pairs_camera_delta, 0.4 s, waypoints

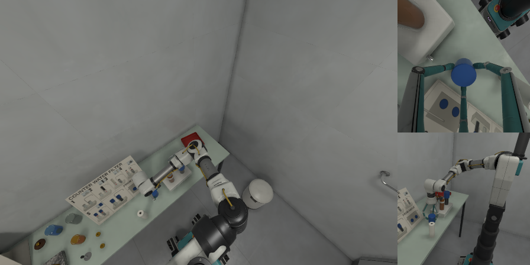R -335 446 1076, 0 60 80, -53 68 -51, 53, tips 0 -33 199, 29 17 199, -28 16 199. Base. Camera 1965, 0 -60 -80

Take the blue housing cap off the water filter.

position x=+0 y=+12 z=+16 rotation rx=+0.0 ry=-0.1 rz=+0.0 grip=-15 thumb thumb_x=+0 thumb_y=+16 thumb_z=-3 index index_x=-22 index_y=-12 index_z=-6 middle middle_x=+22 middle_y=-13 middle_z=-7 | base forward=+0 left=+0 turn_left=+0.0
